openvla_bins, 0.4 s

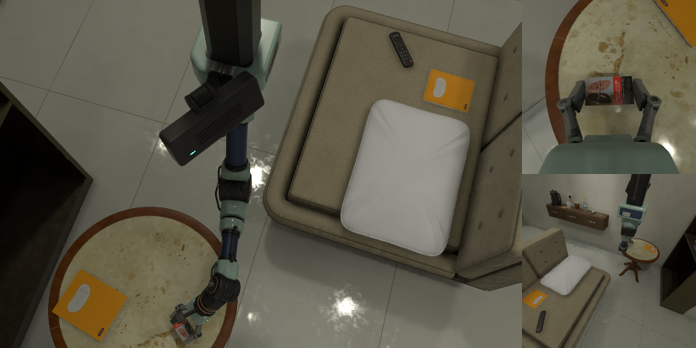R -240 465 1565, -59 63 51, -58 -77 27, 74. Base. Camera 2245, 0 -33 -94

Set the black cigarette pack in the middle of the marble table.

115 118 126 127 131 140 185 128 128 128
